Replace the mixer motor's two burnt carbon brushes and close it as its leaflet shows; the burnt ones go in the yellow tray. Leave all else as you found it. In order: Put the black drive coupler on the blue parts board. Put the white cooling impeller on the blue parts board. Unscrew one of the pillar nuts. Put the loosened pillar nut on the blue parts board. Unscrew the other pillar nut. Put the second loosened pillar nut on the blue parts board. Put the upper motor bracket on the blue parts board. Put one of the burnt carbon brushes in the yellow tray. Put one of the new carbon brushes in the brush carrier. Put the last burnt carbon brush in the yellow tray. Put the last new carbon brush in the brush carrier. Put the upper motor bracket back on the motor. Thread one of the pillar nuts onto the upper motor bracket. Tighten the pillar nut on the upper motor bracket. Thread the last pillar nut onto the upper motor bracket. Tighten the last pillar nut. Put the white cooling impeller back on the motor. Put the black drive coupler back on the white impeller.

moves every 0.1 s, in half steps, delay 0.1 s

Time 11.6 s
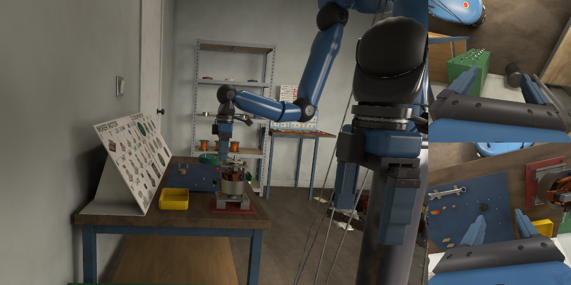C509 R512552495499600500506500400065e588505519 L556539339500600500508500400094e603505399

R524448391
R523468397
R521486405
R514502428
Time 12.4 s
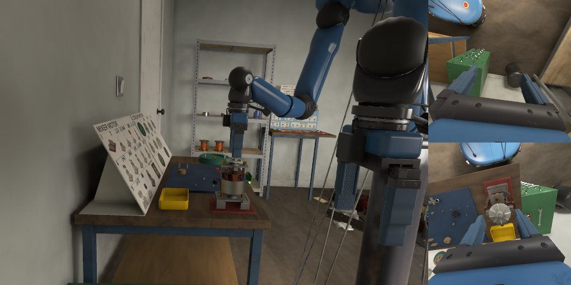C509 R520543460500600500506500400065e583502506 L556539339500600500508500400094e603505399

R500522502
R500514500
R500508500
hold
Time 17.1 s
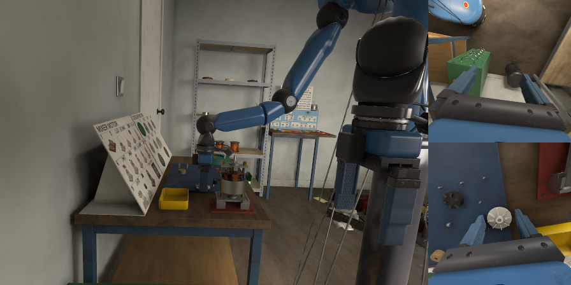C509 R496582493500600500506500400065e568498514 L556539339500600500508500400094e603505399

R502458500500502500460
R510448492500516500460
R521444481500536500460
R533440467500560500500
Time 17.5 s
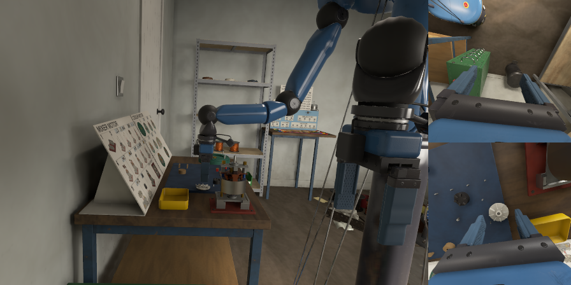C509 R497572492500600500497500400061e572500514 L556539339500600500508500400094e603505399

R546438456500580498464
R550436450500592498500
R552438448500596500500
R554440448500596500500
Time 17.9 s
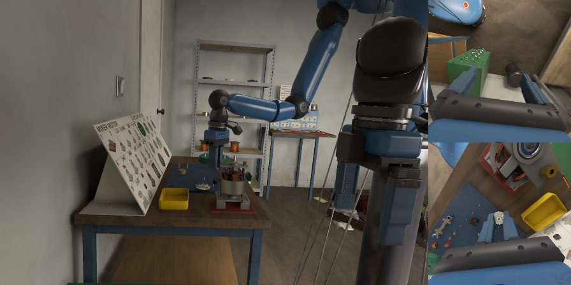C509 R507558482499600500440500420017e580502513 L556539339500600500508500400094e603505399

R554442448498598498500
R552450448498598498500
R552456448500596498500
R552464450500594498500
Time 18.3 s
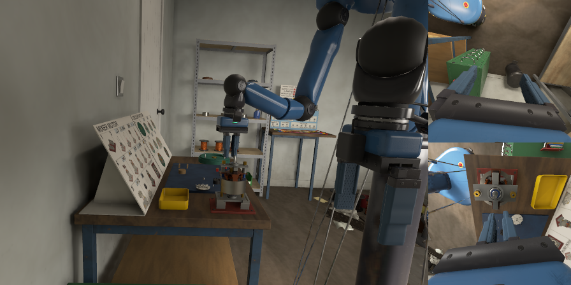C509 R518546471499600500402499481017e585504512 L556539339500600500508500400094e603505399

R548474452500588500500
R537488463500568500500
R527500475498548498500
R514514488498526498500
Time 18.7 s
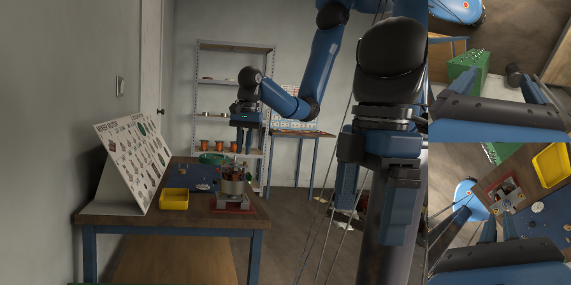C509 R528541462499600500408499538017e588504509 L556539339500600500508500400094e603505399

R504528496
R500530500500500500500
R500526500
R500516500
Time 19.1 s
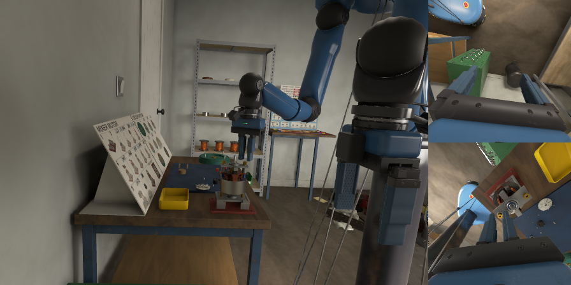C509 R529547461500600500411500545017e590505510 L556539339500600500508500400094e603505399

R500508500
hold
hold
hold
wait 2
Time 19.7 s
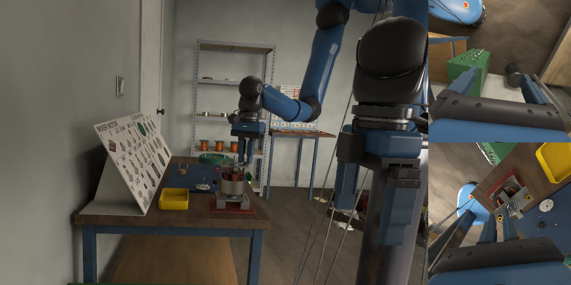C509 R529549461500600500411500545017e590505510 L556539339500600500508500400094e603505399

hold
hold
hold
R500500500500500500483
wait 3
R500498500
hold
R500498500500492500500
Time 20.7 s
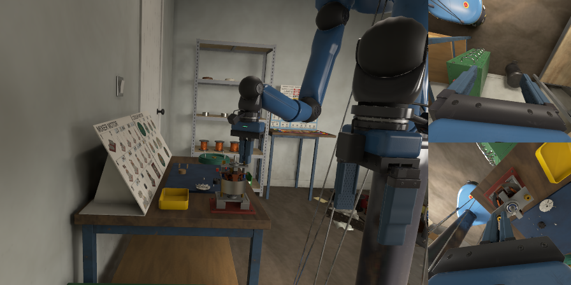C509 R529549461500600500411500545009e590505510 L556539339500600500508500400094e603505399

R500498500500452500500
R500498500500410500500
R500498500500390500500
R500498500500384500500
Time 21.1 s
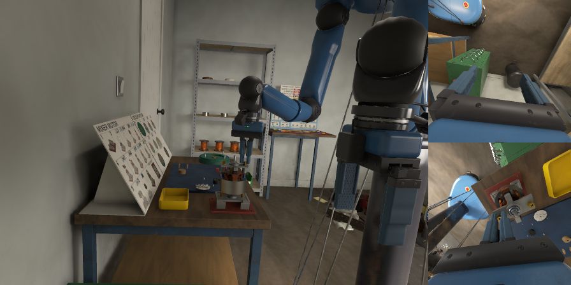C509 R529549461500600500401500511009e590505510 L556539339500600500508500400094e603505399

R500498500500384500500
R500498500500386500500
R500498500500386500500
R500500500500386500500
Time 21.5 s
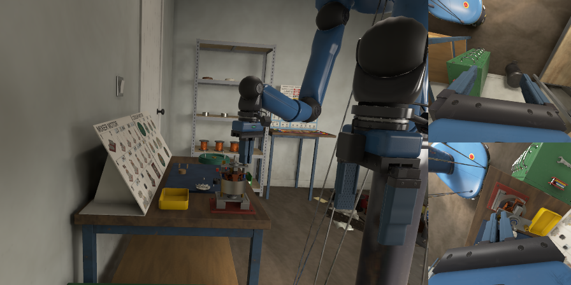C509 R529549461500600500428500431009e590505510 L556539339500600500508500400094e603505399

R500500500500386500500
R500500500500386500500
R500500500500386500500
R500500500500384500500
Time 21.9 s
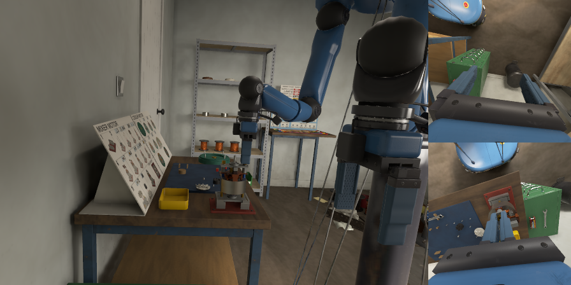C509 R529549461500600500507500400009e590505510 L556539339500600500508500400094e603505399

R500500500500386500500
R500500500500386500500
R500500500500386500500
R500500500500386500500
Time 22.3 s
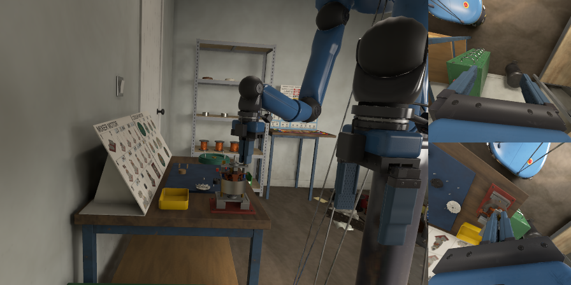C509 R529549461500600500581500441009e590505510 L556539339500600500508500400094e603505399

R500500500500384500500
R500500500500384500500
R500500500500386500500
R500500500500386500500
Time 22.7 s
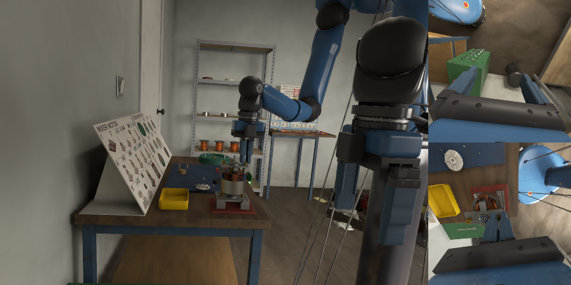C509 R529548461500600500597500525009e590505510 L556539339500600500508500400094e603505399

R500500500500386500500
R500500500500386500500
R500500500500386500500
R500500500500384500500
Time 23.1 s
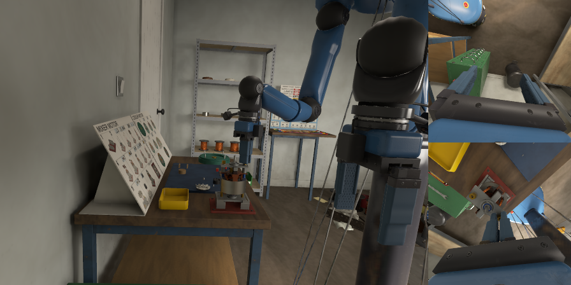C509 R529548461500600500544500590009e590505510 L556539339500600500508500400094e603505399

R500500500500384500500
R500500500500394500510
R500500500500434500508
hold
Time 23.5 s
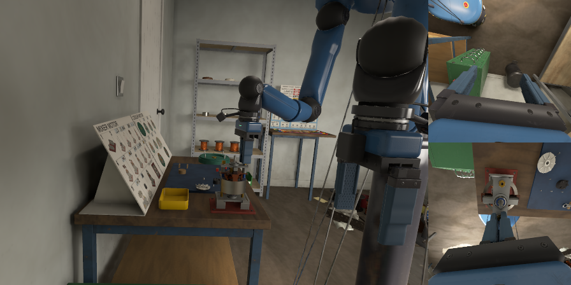C509 R529548461500600500461500592009e590505510 L556539339500600500508500400094e603505399

hold
R500500500500500500500
hold
hold
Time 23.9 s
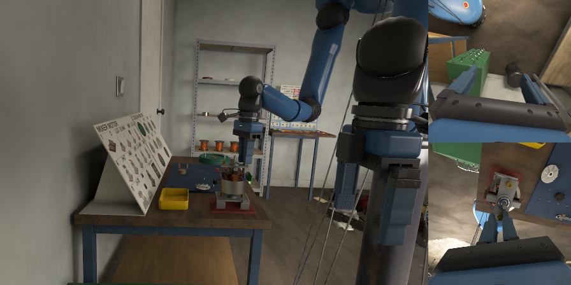C509 R529549461500600500452500588017e590505510 L556539339500600500508500400094e603505399

hold
R500500500500548500500
R500500500500598500500
R500498500500614500500
R500498500500614500500
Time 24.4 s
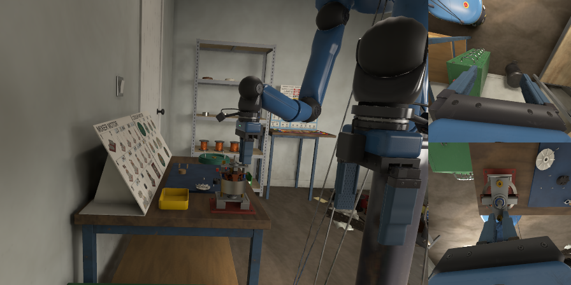C509 R529549461500600500486500599017e590505510 L556539339500600500508500400094e603505399

R500500500500614500500
R502500500500614500500
R502500500500614500500
R500500500500614500500
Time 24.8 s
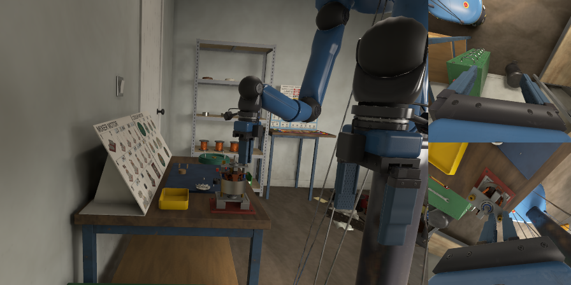C509 R529549461500600500567500574017e590505510 L556539339500600500508500400094e603505399

R500500500500614500500
R500498500500614500500
R500498500500616500500
R500500500500616500500
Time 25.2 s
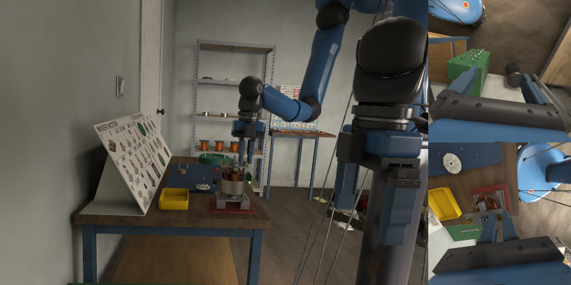C509 R529548461500600500600500497017e590505510 L556539339500600500508500400094e603505399

R500500502500614500500
R500500502500614500500
R500500500500614500500
R500500500500614500500
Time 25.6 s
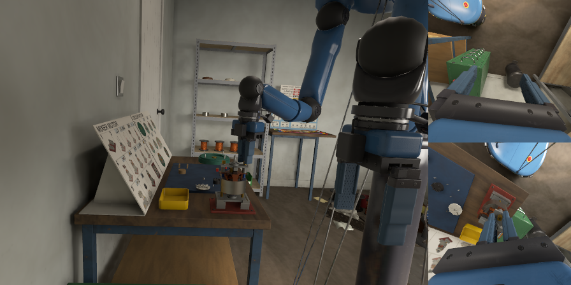C509 R529549461500600500561500421017e590505510 L556539339500600500508500400094e603505399

R500498500500614500500
R500498500500614500500
R502500500498614500500
R502500500498614500500
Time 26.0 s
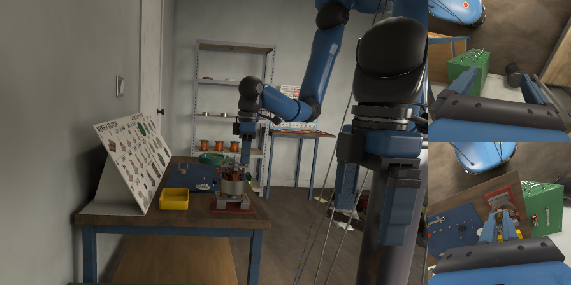C509 R528548461500600500479500402017e590505510 L556539339500600500508500400094e603505399

R500500500500614500500
R500500500500614500500
R500500500500614500500
R500498500500608500483
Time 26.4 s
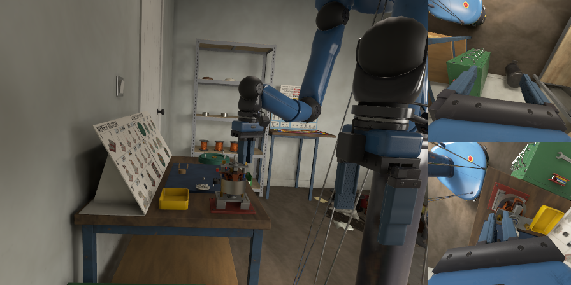C509 R529549461500600500412500453017e590505510 L556539339500600500508500400094e603505399

R500498500500566500500
R500500500500522500500
hold
hold
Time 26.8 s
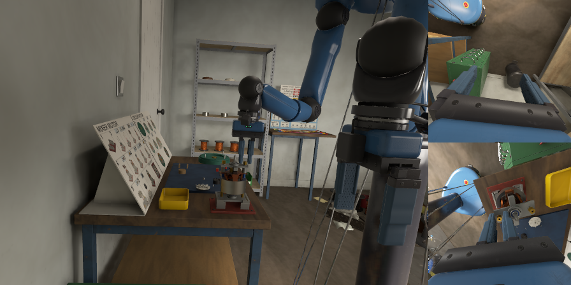C509 R529549461500600500400500502017e590505510 L556539339500600500508500400094e603505399

hold
R500498500500492500500
R500498500500452500500
R500498500500408500500
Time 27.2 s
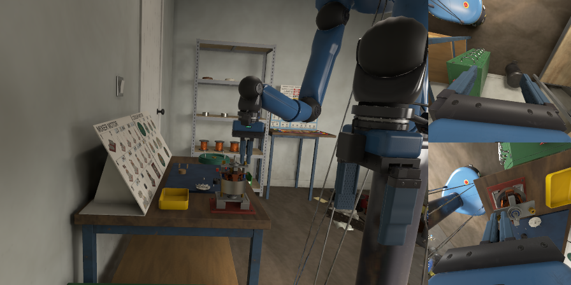C509 R529549461500600500400500500009e590505510 L556539339500600500508500400094e603505399

R500498500500390500500
R500498500500386500500
R500498500500386500500
R500498500500386500500
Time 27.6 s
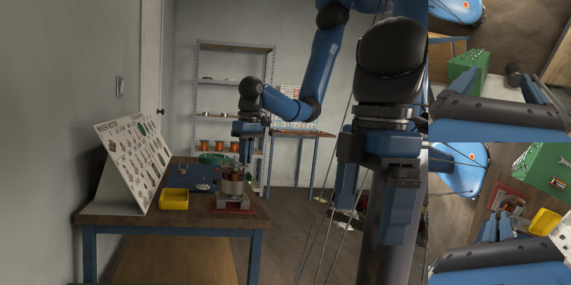C509 R529549461500600500428500430009e590505510 L556539339500600500508500400094e603505399

R500498500500384500500
R500498500500386500500
R500500500500386500500
R500500500500386500500
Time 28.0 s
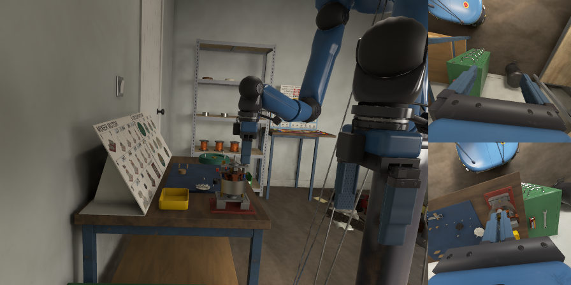C509 R529549461500600500507500400009e590505510 L556539339500600500508500400094e603505399

R500500500500386500500
R500500500500386500500
R500500500500386500500
R500500500500384500500
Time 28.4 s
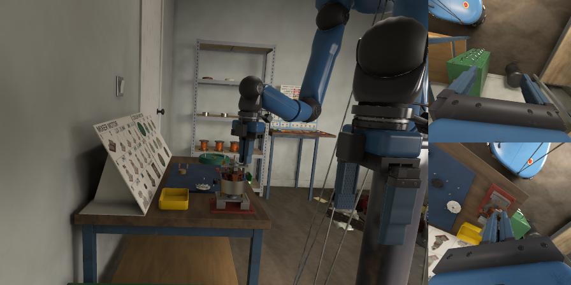C509 R529549461500600500581500441009e590505510 L556539339500600500508500400094e603505399

R500500500500384500500
R500500500500386500500
R500500500500386500500
R500500500500386500500
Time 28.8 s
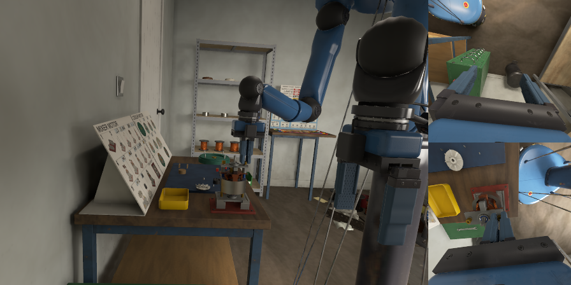C509 R529549461500600500597500524009e590505510 L556539339500600500508500400094e603505399

R500500500500386500500
R500500500500386500500
R500500500500386500500
R500500500500386500500
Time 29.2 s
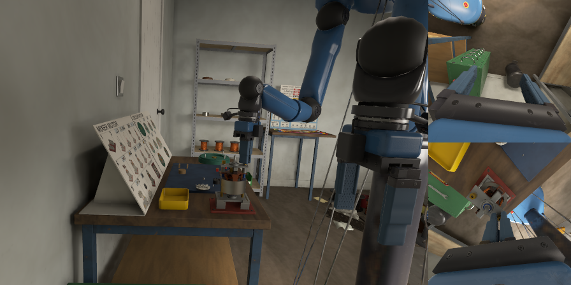C509 R529548461500600500544500590009e590505510 L556539339500600500508500400094e603505399

R500500500500386500500
R500500500500392500510
R500500500500432500508
hold
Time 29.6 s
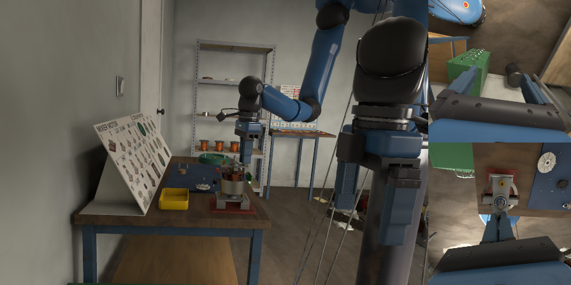C509 R529548461500600500461500592009e590505510 L556539339500600500508500400094e603505399

hold
hold
hold
hold
